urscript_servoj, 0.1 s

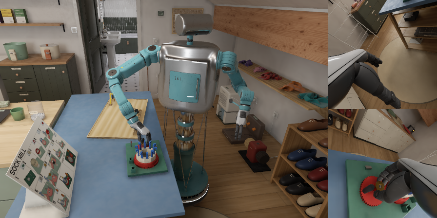R joints 64 41 -89 87 92 -40 -41, 457 -135 56, 0 -1 -100, 24 97 -1, 22, tips 14 28 124, 24 65 125, 7 64 124. L joints -45 14 34 144 38 -73 -4, 191 365 90, -14 -3 -99, -99 -5 14, 96, tips 15 12 123, 21 -106 124, 4 -106 125. Torso joints 393. Base. Camera 1375 310 794, -84 -30 -45, -34 94 1
servoj([1.1247, 0.7228, -1.5533, 1.5254, 1.6117, -0.6969, -0.7129]) # right
rq_move(197) # right
set_thumb([0.014, 0.028, 0.124]) # right
set_index([0.024, 0.065, 0.125]) # right
set_middle([0.007, 0.064, 0.124]) # right
servoj([-0.7874, 0.2459, 0.5981, 2.5064, 0.6692, -1.2698, -0.0771]) # left
rq_move(0) # left
set_thumb([0.015, 0.012, 0.123]) # left
set_index([0.021, -0.106, 0.124]) # left
set_middle([0.004, -0.106, 0.125]) # left
set_torso([0.393])
set_base([0.000, 0.000, 0.0000])

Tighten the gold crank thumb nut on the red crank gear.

servoj([1.1473, 0.7465, -1.6096, 1.5832, 1.4906, -0.6123, -0.4887]) # right
rq_move(193) # right
set_thumb([0.014, 0.026, 0.124]) # right
set_index([0.024, 0.066, 0.125]) # right
set_middle([0.007, 0.066, 0.125]) # right
servoj([-0.7870, 0.2458, 0.5975, 2.5063, 0.6681, -1.2701, -0.0771]) # left
set_base([0.000, 0.000, -0.0002])
